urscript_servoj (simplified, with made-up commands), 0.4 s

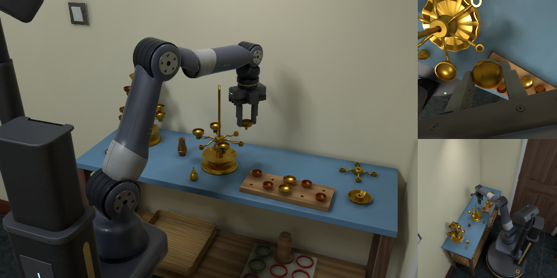R joints 27 32 62 0 86 -72, 505 -230 192, 0 0 -100, 70 -71 0, 40. Torso joints 329. Base. Camera -704 -574 774, 83 33 -46, 36 -93 -1
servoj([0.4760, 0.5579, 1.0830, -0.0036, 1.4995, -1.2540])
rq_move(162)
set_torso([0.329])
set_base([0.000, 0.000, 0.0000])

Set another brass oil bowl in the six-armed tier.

servoj([0.4259, 0.5733, 1.1374, 0.0041, 1.4305, -1.2119])
rq_move(252)
set_base([0.000, 0.000, 0.0004])
